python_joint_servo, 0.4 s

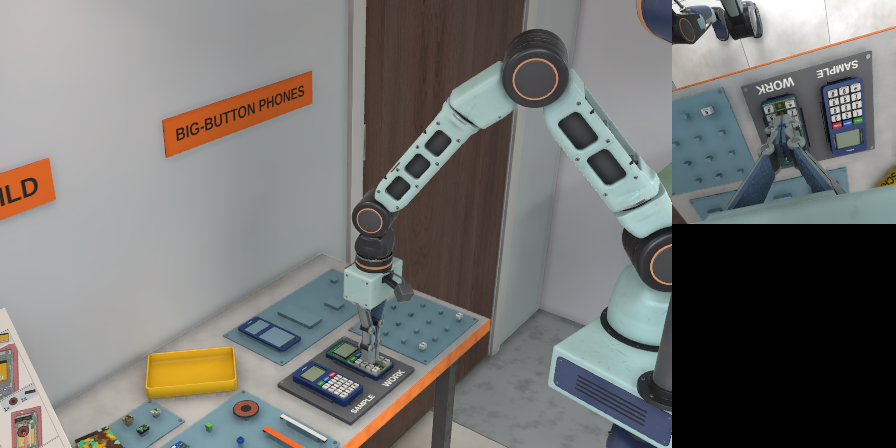R joints -45 34 -11 111 10 35 18, 397 271 39, 1 1 -100, -18 98 1, 0. Torso joints 353. Base. Camera -467 1121 898, 67 -59 -44, -66 -75 0
arm.servo_j([-0.786, 0.596, -0.184, 1.946, 0.182, 0.607, 0.306])
arm.gripper.move(0.000)
torso.move(0.353)
base.move(0.000, 0.000, 0.000)

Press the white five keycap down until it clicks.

arm.servo_j([-0.787, 0.587, -0.185, 1.945, 0.178, 0.624, 0.310])
torso.move(0.351)
